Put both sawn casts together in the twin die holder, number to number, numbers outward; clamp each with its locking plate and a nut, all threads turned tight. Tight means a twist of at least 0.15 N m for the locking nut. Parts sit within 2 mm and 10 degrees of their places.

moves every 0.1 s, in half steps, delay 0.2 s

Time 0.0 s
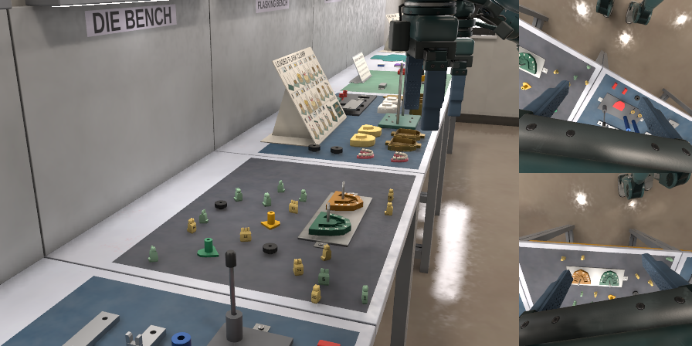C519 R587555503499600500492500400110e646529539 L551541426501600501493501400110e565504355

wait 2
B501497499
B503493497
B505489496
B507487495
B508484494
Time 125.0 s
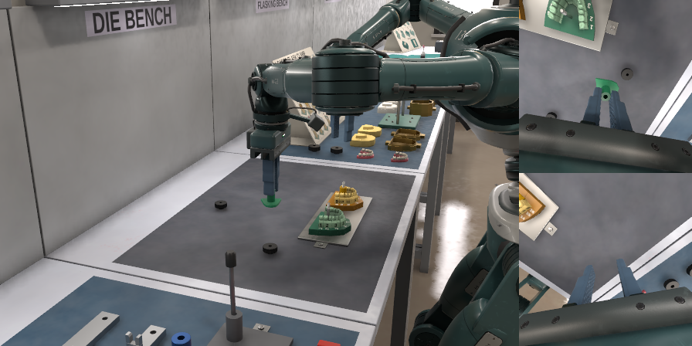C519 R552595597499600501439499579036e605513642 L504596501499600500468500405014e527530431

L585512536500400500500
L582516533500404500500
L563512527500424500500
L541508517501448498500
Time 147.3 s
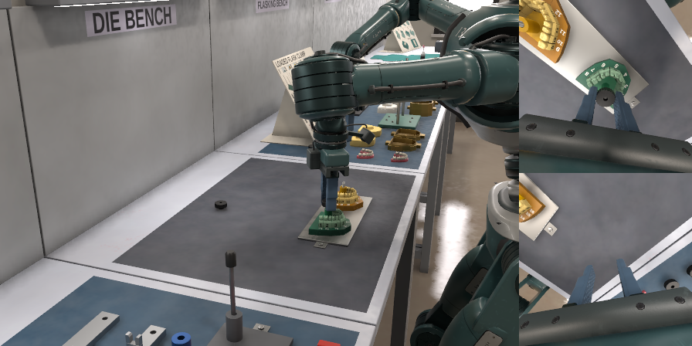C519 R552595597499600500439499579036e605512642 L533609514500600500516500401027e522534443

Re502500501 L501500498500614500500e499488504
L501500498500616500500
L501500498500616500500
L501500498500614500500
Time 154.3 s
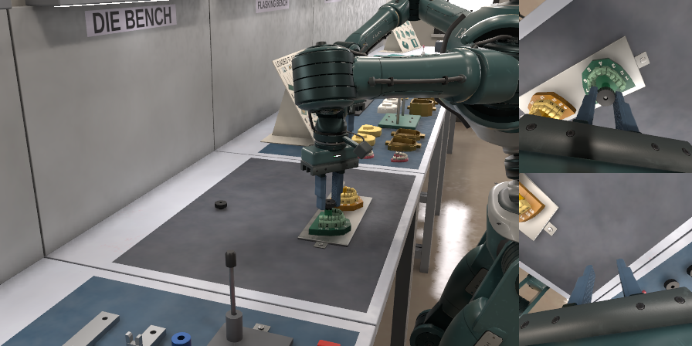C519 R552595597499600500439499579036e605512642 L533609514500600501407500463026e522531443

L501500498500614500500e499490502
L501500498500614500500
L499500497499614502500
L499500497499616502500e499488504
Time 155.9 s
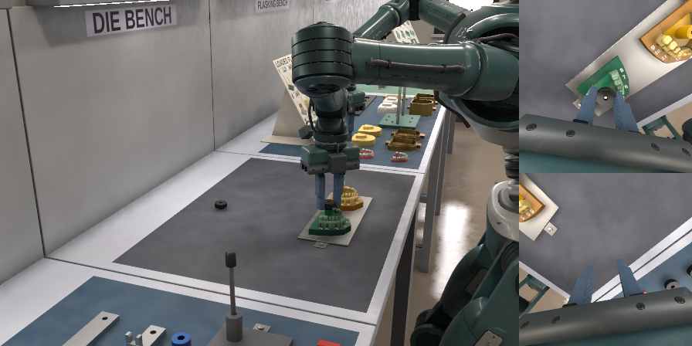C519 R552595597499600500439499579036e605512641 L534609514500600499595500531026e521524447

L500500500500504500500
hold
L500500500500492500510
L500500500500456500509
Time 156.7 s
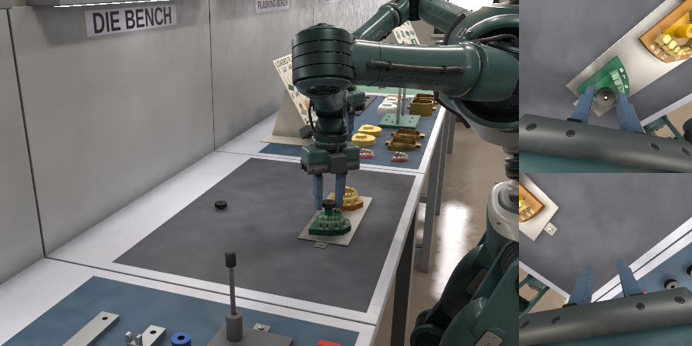C519 R552595597499600500439499579036e605512642 L533609514500600500592500538035e522525446

L500500500500392500500
L500500500498392499500e499502502
L500500500498392499500
L500500500500394500500
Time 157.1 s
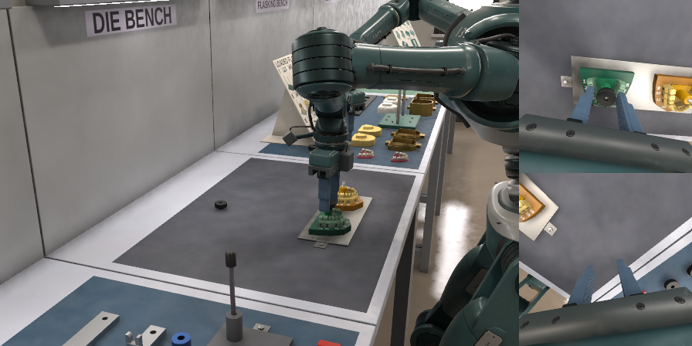C519 R552595597499600500439499579036e605512642 L533609514500600500548500588035e522526445

L500500500500392500500
L500500500500392500500e501506498
L500500500500392500500
L500500500500394500500
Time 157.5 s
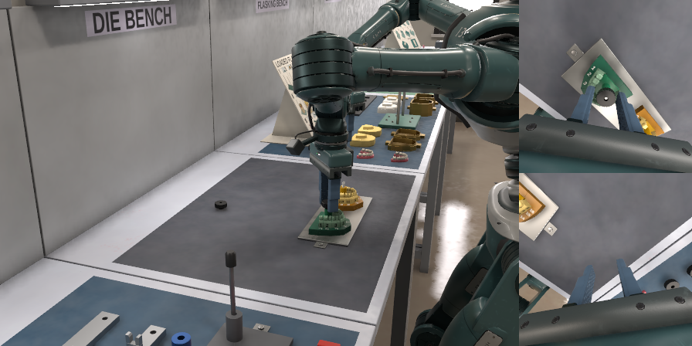C519 R552595597499600500439499579036e605512642 L533609514500600500463500593035e522528445

L500500500500392500500e500502500
L500500500500392500500
L499498502500392500500
L500500500498392499500
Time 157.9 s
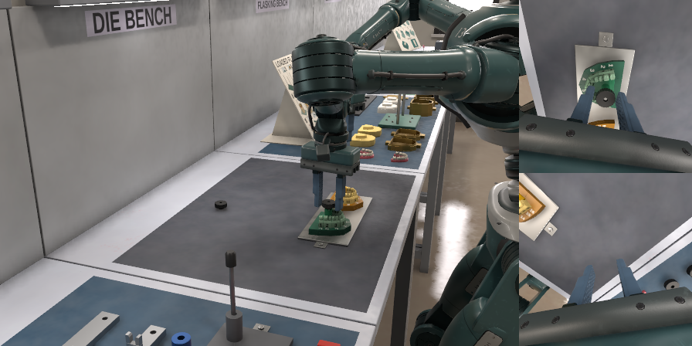C519 R552595597499600500439499579036e605512642 L533609514500600501409500540035e522529444

L500500500500394500500e500504500
L500500500500394500500
L500498500500392500500
L500500500500392500500
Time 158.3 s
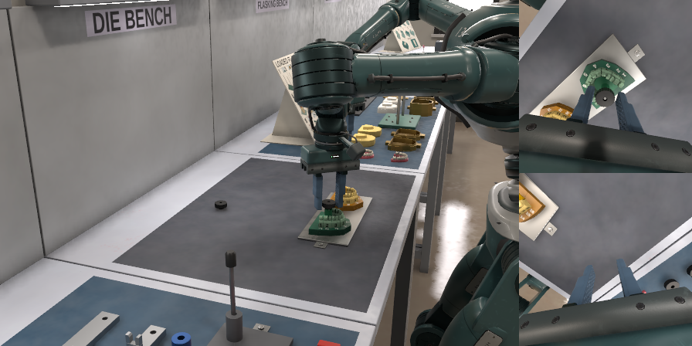C519 R552595597499600500439499579036e605512642 L533609514500600500406500465035e522530444

L500500500500392500500e501508498
L500500500500392500500
L500500500500392500500
L502500501500394500500e501506498
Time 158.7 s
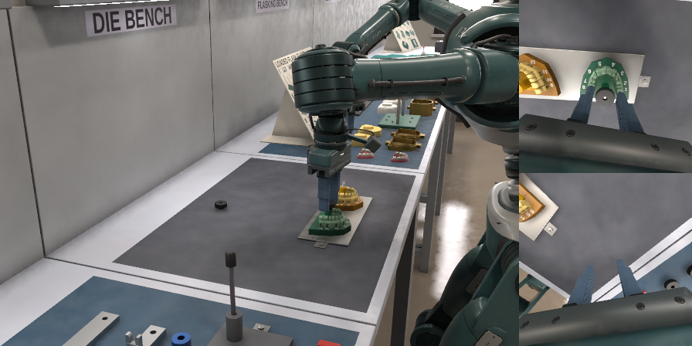C519 R552595597499600500439499579036e605512641 L533609514500600500449500414035e522532443

L500500500500392500500
L500498500500392500500
L500500500500406500500e501508498
L500500500500478500500
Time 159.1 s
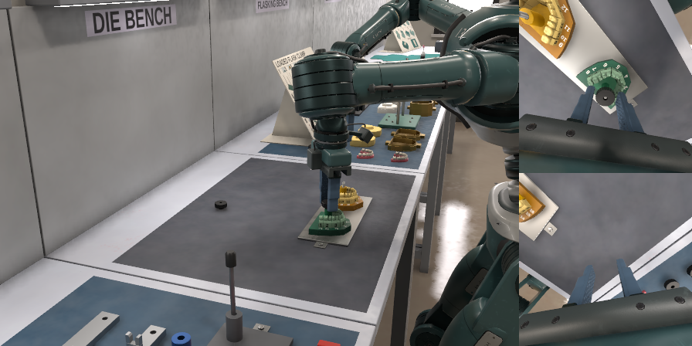C519 R552595597499600500439499579036e605512642 L533609514500600500524500403035e522534443

L500500500500558500482
L500500500500600500500e497490501
L500502500500608500500
L500502500500608500500
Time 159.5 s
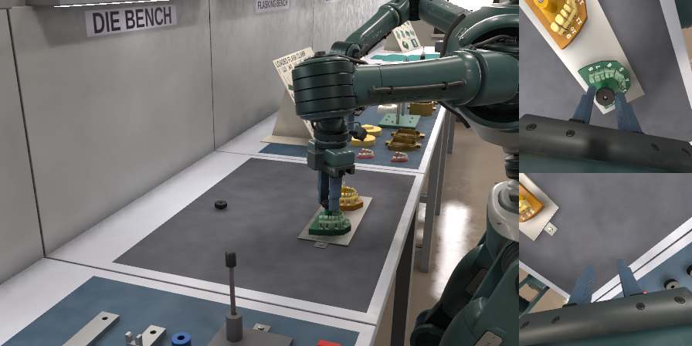C519 R552595597499600500439499579036e605512642 L533609514500600500533500406028e522534443

L500502500500608500500e499490502
L500502500500608500500
L501502498500608500500
L501502498500608500500e500492500
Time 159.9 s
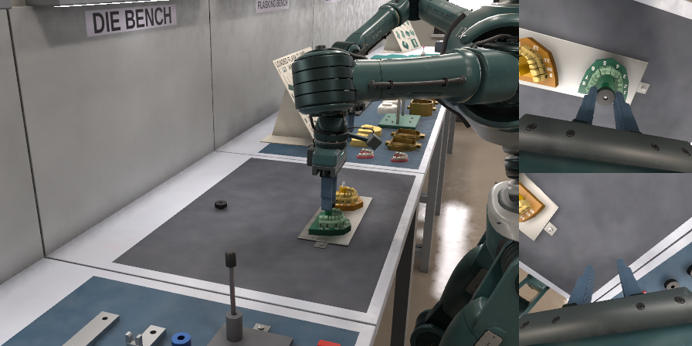C519 R552595597499600500439499579036e605512642 L533609514499600500457500410027e522532444

L501502498500608500500
L501502498500608500500e499486502
L501502498500608500500
L501502498500608500500
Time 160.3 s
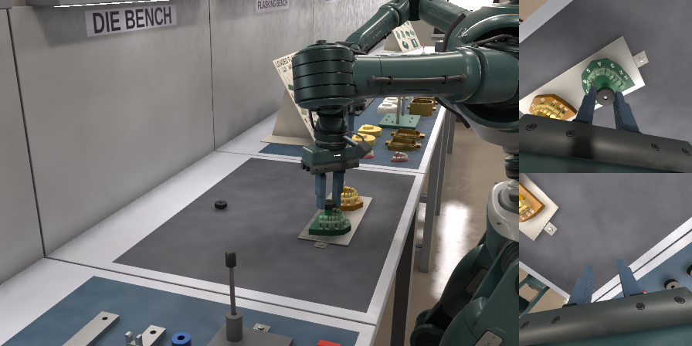C519 R552595597499600500439499579036e605512642 L533609514499600500410500457027e522531444

L501502498498608499500
L501502498498608499500
L501502498500606500500e500490506
L499502497500606500500
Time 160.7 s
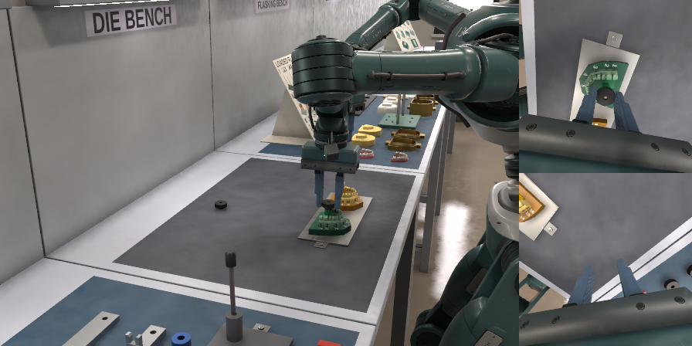C519 R552595597499600500439499579036e605512642 L533609514500600500409500541027e522529444

L499502497500608500500
L499502497500608500500
L499502497500608500500e500488506
L499502497500608500500
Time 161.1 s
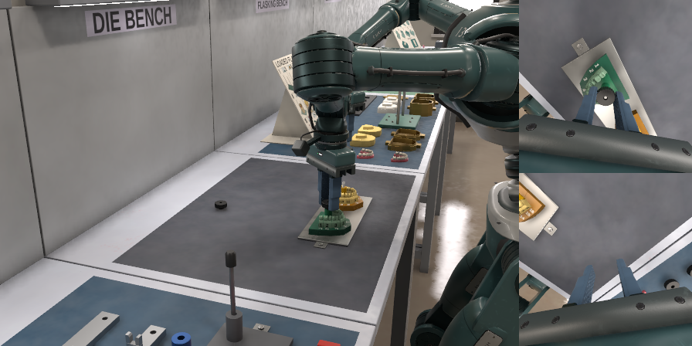C519 R552595597499600500439499579036e605512642 L534609514500600500464500593027e522527445

L500500500500496500500
hold
hold
hold
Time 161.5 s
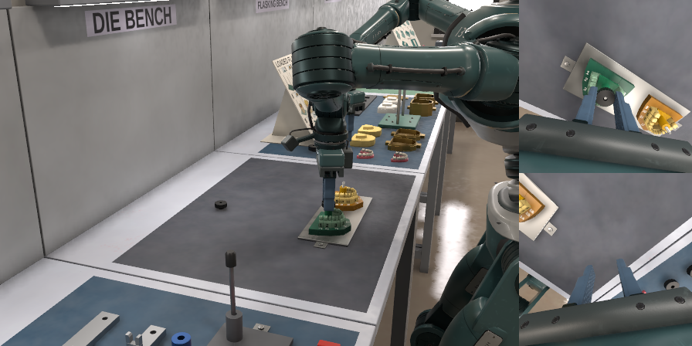C519 R552595597499600500439499579036e605512642 L533609514500600500493500600027e522526445

hold
L502500501500506500500
L502500501500512500500
L502500501500512500500
hold
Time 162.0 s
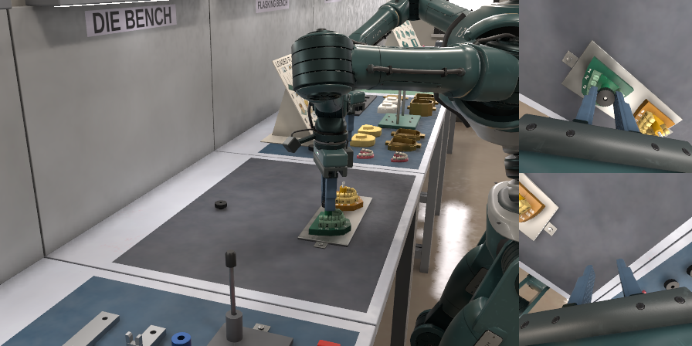C519 R552595597499600500439499579036e605512641 L533609514500600500491500600027e522527445

L500500500
hold
L500500500500502500500
L500500500500508500500
L500500500500514500500
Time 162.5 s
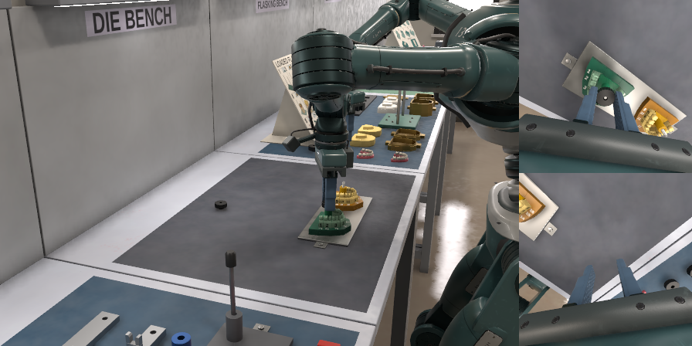C519 R552595597499600500439499579036e605512642 L533609514500600500496500600026e522527445

L500500500500512500500
hold
hold
L500500500500508500500
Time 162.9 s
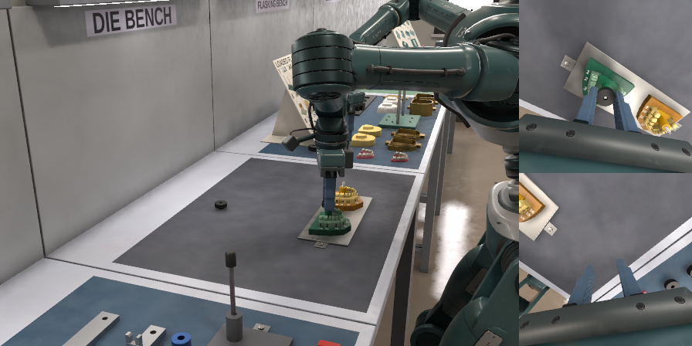C519 R552595597499600500439499579036e605512642 L533609514500600500503500600026e522527445

L500500500500514500500
L500500500500512500500
hold
hold
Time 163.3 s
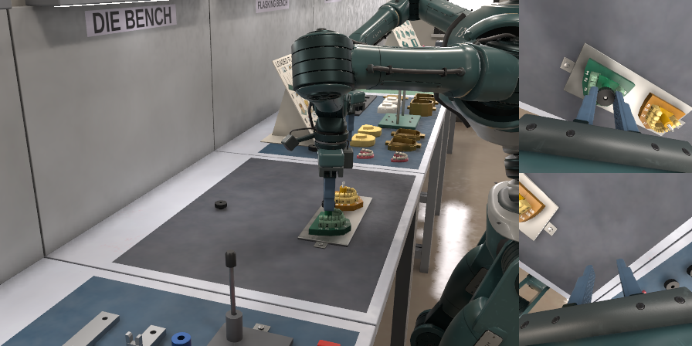C519 R552595597499600500439499579036e605512642 L534609514500600500508500600025e522527446

L500500500500460500510
L500500500500418500500e500502494
L500500500500398500500
L500500500500398500500
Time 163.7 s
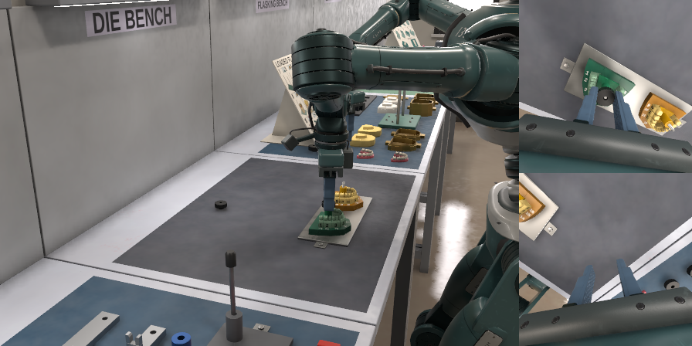C519 R552595597499600500439499579036e605512642 L534609514500600500500500600026e522527445

L500500500500398500500e501508498
L500500500500398500500
L500500500501396498500e501502498
L500500500501396498500
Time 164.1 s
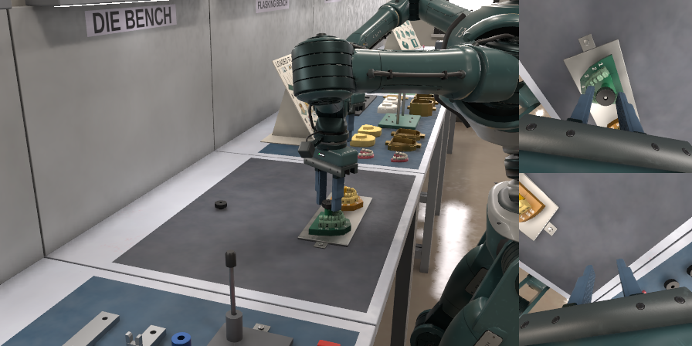C519 R552595597499600500439499579036e605512642 L533609514500600500433500574035e522528445

L500502500500398500500
L500502500498398499500
L500500500498398499500e499506496
L500500500500396500500
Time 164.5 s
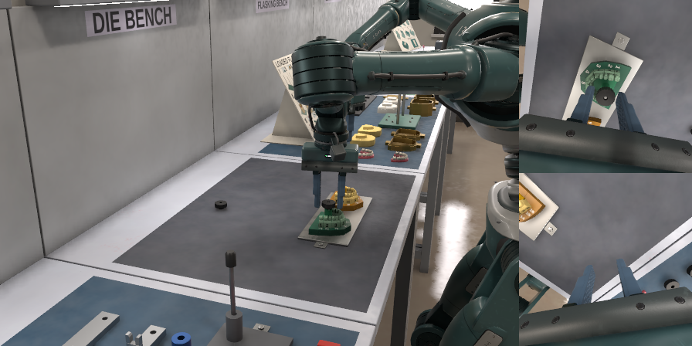C519 R552595597499600500439499579036e605511642 L533609514500600501400500509035e522530444

L500500500500398500500
L500500500501412498500e501506496
L500500500500484500500
L500500500500562500482
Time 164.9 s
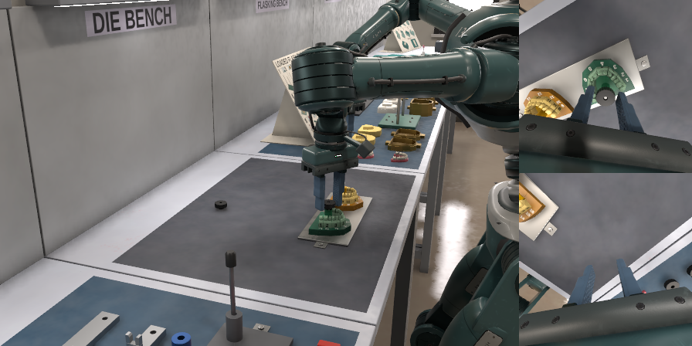C519 R552595597499600500439499579036e605512642 L533609514500600500420500440035e522532444

L500500500500604500500e499486504
L500500500500612500500
L500500500502612501500
L500500500502614501500
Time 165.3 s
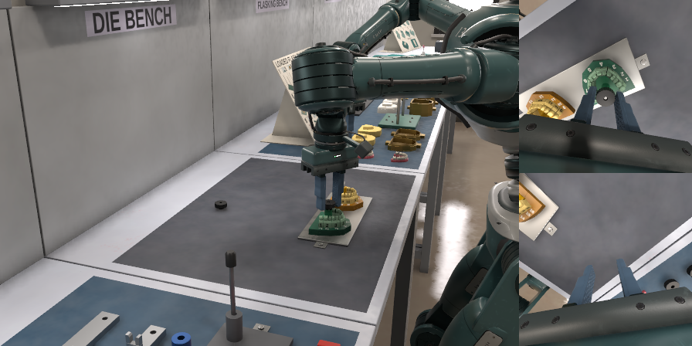C519 R552595597499600500439499579036e605512642 L533609514500600500408500460028e522531444

L500500500499614502500e499492504
L500500500499610502500
L500500500500584500500e499490502
L500500500500556500500
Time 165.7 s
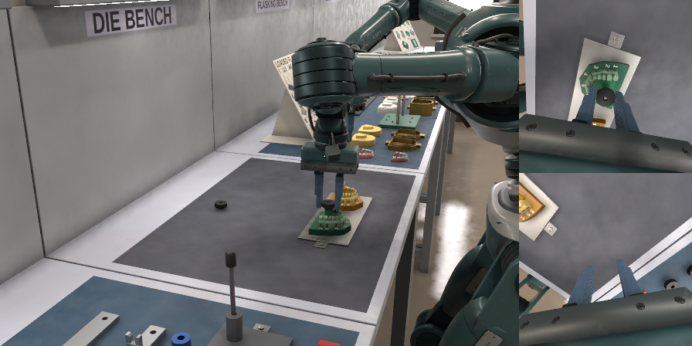C519 R552595597499600500439499579036e605512642 L533609514500600501408500539026e522529444

L500500500500482500500
hold
hold
hold
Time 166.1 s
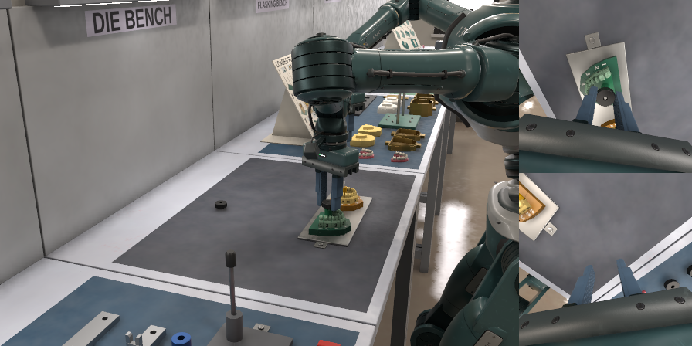C519 R552595597499600500439499579036e605512641 L533609514500600500430500571026e522529445

hold
L500500500500506500490
L500500500500514500500
hold
hold
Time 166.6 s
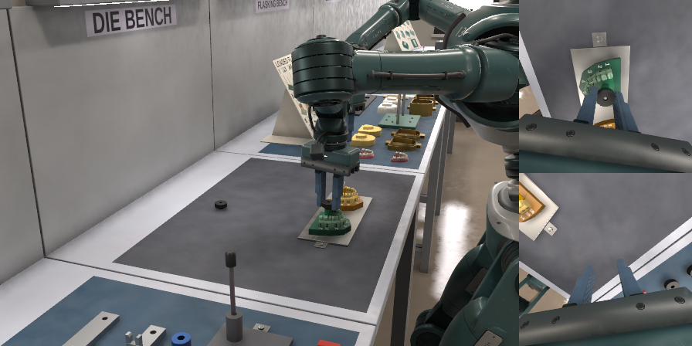C519 R552595597499600500439499579036e605512642 L533609514500600500420500560025e522529444

hold
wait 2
L500500500500504500511
hold
hold
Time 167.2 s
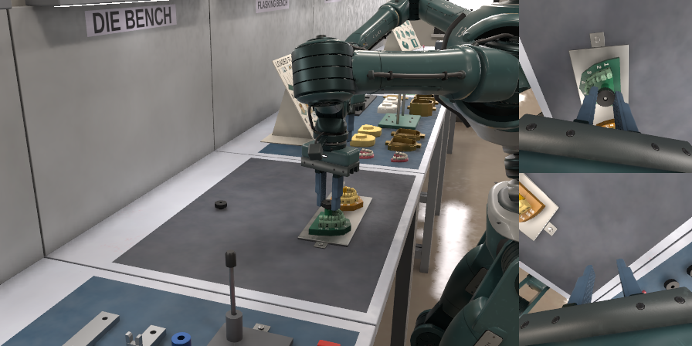C519 R552595597499600500439499579036e605512641 L533609514500600500423500564025e522529444

hold
hold
hold
L500494500
L500484500
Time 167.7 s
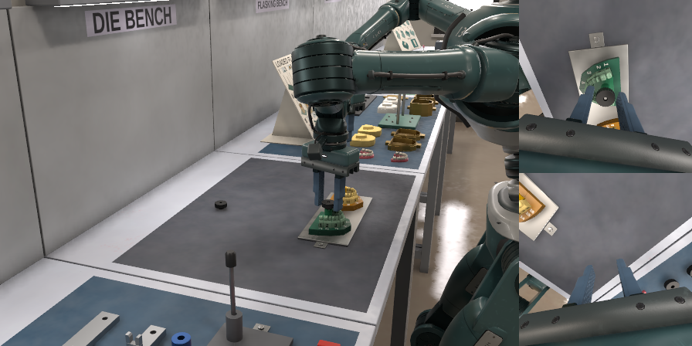C519 R552595597499600500439499579036e605512642 L533609514500600500424500565036e522529444

L500474500500498500500
L497472501500496500500
L490478505500480500506
L477490514500456500500
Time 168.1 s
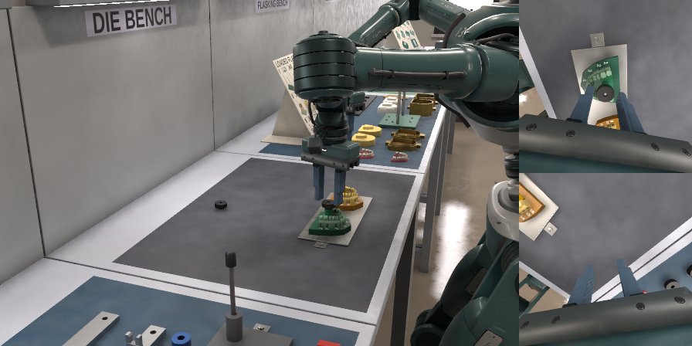C519 R552595597499600500439499579036e605512641 L533606514500600501424500564036e522527444

L464498522500430500500
L452502525500408500500e495500523
L447500529500394500500e494498525
L444500530500392500500e493500527
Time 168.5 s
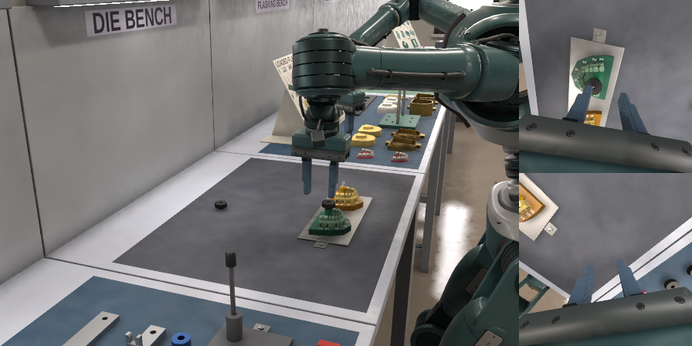C519 R552595597499600500439499579036e605512641 L528604517500600501405500531042e522527445

L444500530500390500500e493504527
L445500528500390500500e494502532
L445500528500390500500
L444498530500392500500
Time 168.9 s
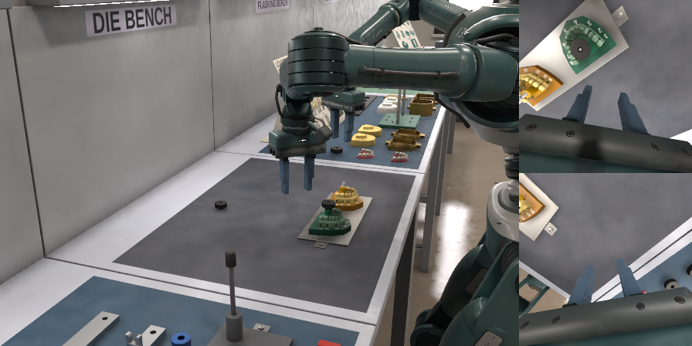C519 R552595597499600500439499579036e605512642 L516604523500600500411500455042e520527451

L444500530500392500500
L444500530500390500500e496500539
L445504528500390500500
L444508530499390502500
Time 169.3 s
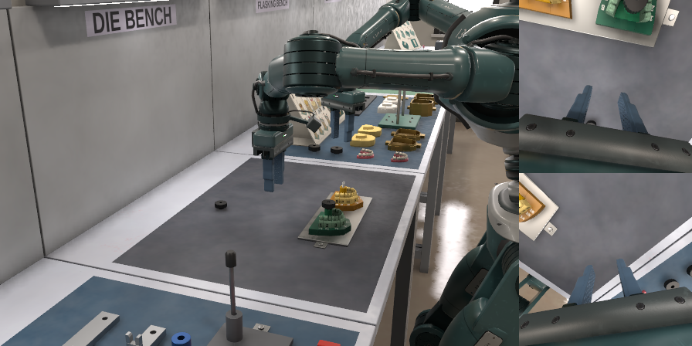C519 R552595597499600500439499579036e605512642 L504604529501600500469500405042e519528458

L446514531499392502500
L444520530501392503500e500516546
L445526528502392501500e501518549
L445528528502390501500e503522556
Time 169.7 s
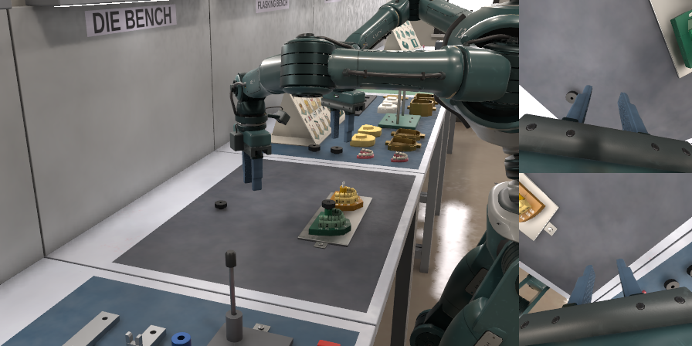C519 R552595597499600500439499579036e605512642 L492606535501600499546499411042e518530467

L447526529500394500500e508522559
L449526528499398502500
L457520524499416502500
L470514515501440503500
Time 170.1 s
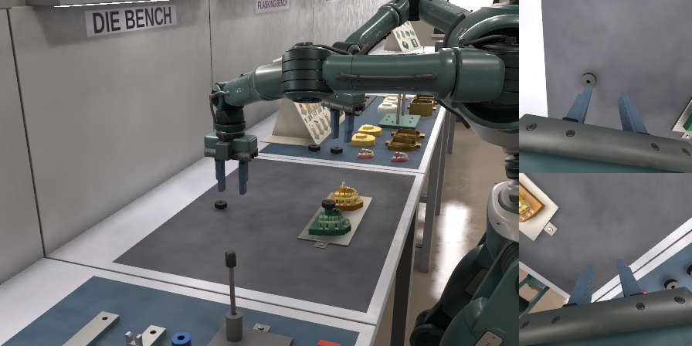C519 R552595597499600500439499579036e605512641 L481611541501600500595499470042e519535479

L482508509502466501500
hold
hold
hold
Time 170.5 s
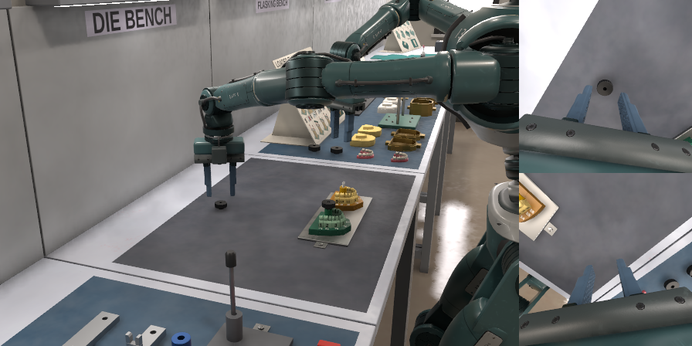C519 R552595597499600500439499579036e605512642 L475614543501600500600499508042e521539487

hold
L498508499499500502500
L498516499499498502500
L501524498
L501526498
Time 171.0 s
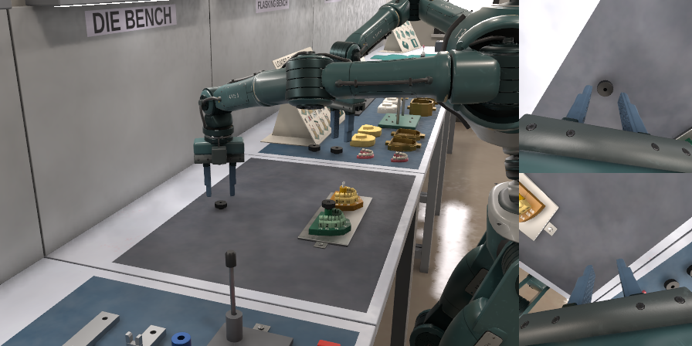C519 R552595597499600500439499579036e605512642 L475615543500600500600500508042e521540488

L500524500
L500520500
L500514500
L498508499
